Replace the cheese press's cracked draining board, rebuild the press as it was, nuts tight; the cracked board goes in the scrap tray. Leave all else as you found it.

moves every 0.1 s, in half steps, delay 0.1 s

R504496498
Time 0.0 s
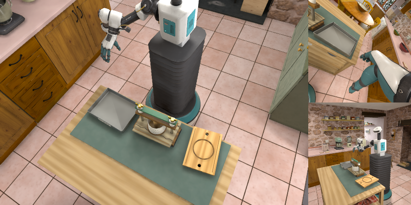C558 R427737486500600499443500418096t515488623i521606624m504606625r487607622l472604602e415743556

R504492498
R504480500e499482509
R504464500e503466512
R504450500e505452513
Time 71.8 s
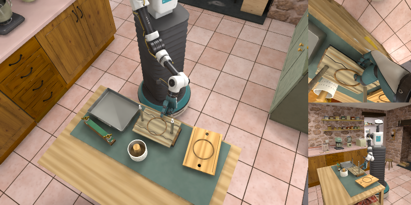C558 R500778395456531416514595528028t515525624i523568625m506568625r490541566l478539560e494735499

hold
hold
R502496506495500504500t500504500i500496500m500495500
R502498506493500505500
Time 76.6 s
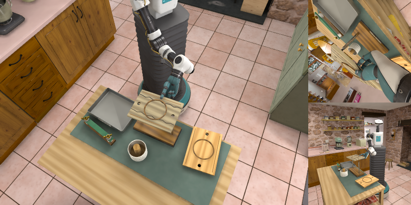C558 R501727396458480411483598487006t512540624i522560624m507562624r490543556l478542550e498737506

Rm500482492
hold
R491492504498502501500t506540475i499483493m499479491
R474490504497504499500t510539476m496480491
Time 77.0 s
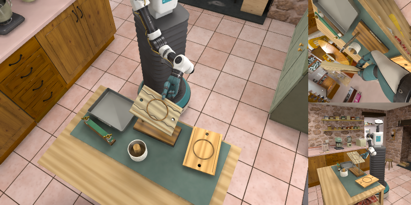C558 R500727396457480412483598486002t503544621i523558624m509564626r490543556l478542550e498737506

R450486505498508496500t513537478
R427482511500512494500t515536478m496478489
R407478516498514490500t519535479i497484492
R391476525498516490500
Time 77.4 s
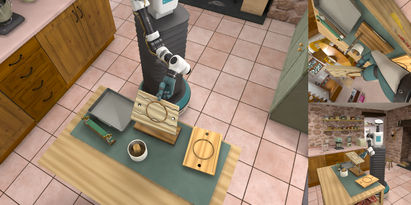C558 R487725396451483415489598486000t497546619i523559624m510564626r490543555l478542550e491739504

R384478528497516488500
R383480526497516488500i497483492m495477488
R385484526497512488500t517527483i499494498m495475488
R397496523501508487500t512520487i500499501
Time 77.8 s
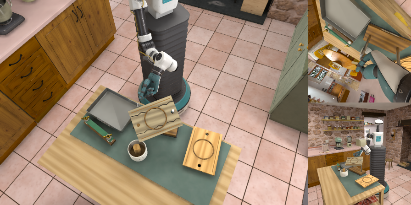C558 R466722401442485420496599485000t507559615i520543617m507563625r490543555l478542550e473742503

R405500526503506486500t508484510i503514509m500494500r500497511l501497509
R407504532502504484500t507481510i503512507m504494499
R413512540502500484500t506482509i502507505m503492498r500498508
R424526546505496487500i501500501m500491498
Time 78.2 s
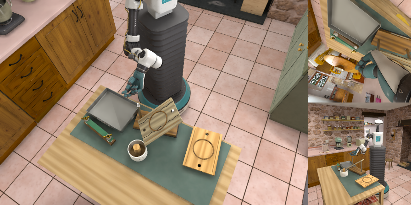C558 R448724406440493421505599487000t512553620i523551624m506560627r490540566l479539559e447740505

R448530541507496491500i501499501
R476518525t503491503i501501501m500495498
R497504508501500497500t503495502m500495497r500500498l500501499
Rr500500497l500500498
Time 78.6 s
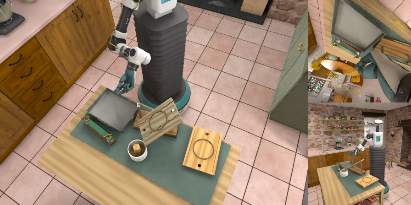C558 R440729412441498419510599490000t513552621i523549624m506558627r490540565l479539559e431735510

Rr500500497l501500497
Rt503494502r500500497l500500498
Rr500501498l500501498
R505500502500498500500t503493502i501503501m499496498
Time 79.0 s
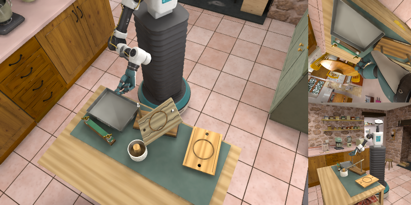C558 R441729411441498419510599490000t513552620i523549624m506558627r490540562l478540556e431735509

R523512503504488498500t502487503i502508502m499502499r500500501l501500501
R543528504507478495500t502477503i503516502m500509499r500500502l500500502
R567546505508466492500t502474503i502518502m500513500r500501503
R582556505509456490500i500513500m500510500r500500502l500500502
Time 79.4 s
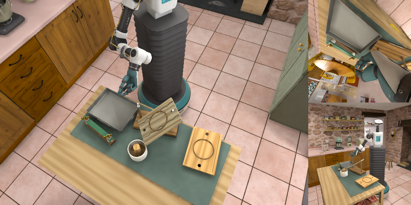C558 R450736411455503411515599496023t515528624i526566627m506568627r490541564l478540557e433738513

R593560505508450488500r500500502
R592558503505448487500i499503499m500501499
R592554499502448484500r500499501l500500501
R591552495497448482500i499500500
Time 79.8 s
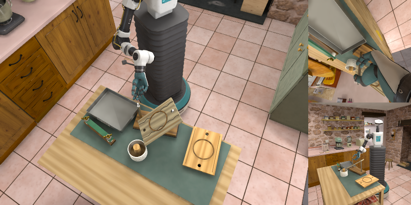C558 R469748411489509401524597506031t515523624i525570626m506570626r490540566l478540559e436742520

R588546492493450479500t500501501l500499501
R579542487490452476500i499499500m501499500
R569532478487454473500
R552524470483460470500
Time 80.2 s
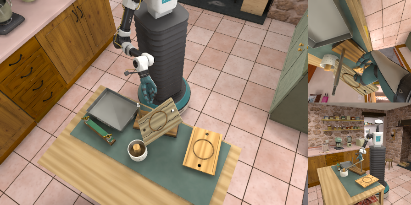C558 R484755409517502402536593508030t515524625i524569626m507569626r490540566l478539560e436742523

R528512463482470471500
R508502462483482475500
R499496477489492485500
R499496492
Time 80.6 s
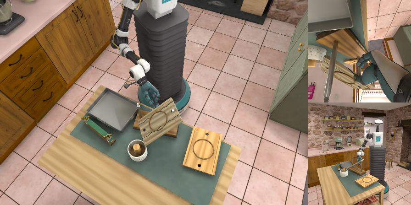C558 R488756402530488405550587505030t515524625i524569626m507569626r490540566l478539560e432740520

hold
hold
hold
hold
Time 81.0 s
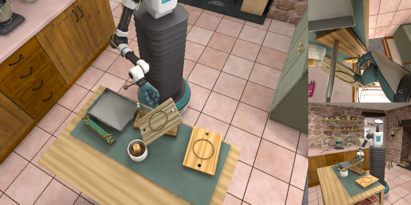C558 R488756402530488406550587505030t515524625i524569626m507569626r490540566l478539560e432740520

R502498499
R501498497
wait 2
R503498501
hold
R504496498
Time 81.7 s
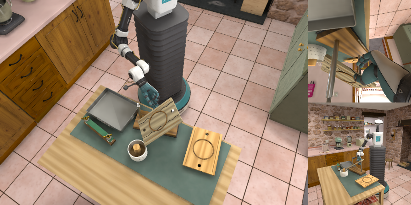C558 R488757402530488406550587505030t515524625i524569626m507569626r490540566l478539560e432740520

R506494489497500499500
R510492477495502498500
R512492471
R512490471496502500500
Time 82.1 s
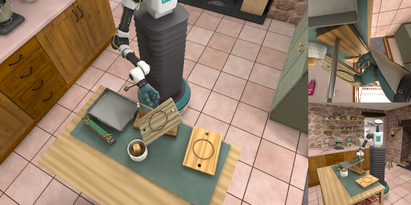C558 R489756397530485406551586502030t515524625i524569626m507569626r490540566l478539560e436741517

R509492475496502500500
R509492479
R508492482497502497500
R507494486
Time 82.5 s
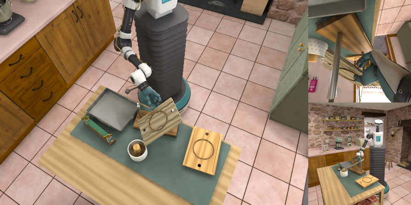C558 R490754393528483406552586500029t515524625i524569626m507569626r490540566l478539560e440741514

R505496491497502499500
hold
R501496502
hold
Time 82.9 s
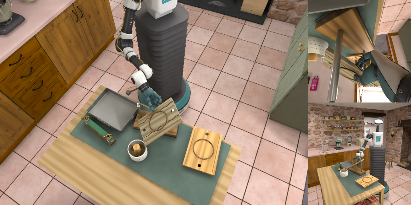C558 R491754392527482406552585498029t515524625i524569626m507569626r490540566l478539560e441741513

Rt500503500i500497500m500497500
Rt500512500i500487500m500488500
Rt500508498i500496499m499496498l501500499
Rt500501499i500497499m500497499l501500500
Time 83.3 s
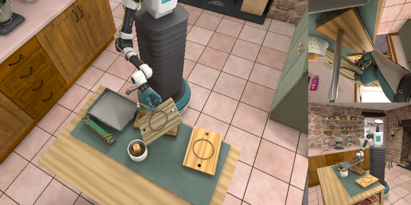C558 R491754392527482406552585498013t515533624i524561625m506562625r490540566l479539559e441741513

Rt500503500i500496500m500496500
Rt500496501i500496501m500497501
Ri500495500m500495500
Rt501511496i499495497m499496497r500501499l500500499
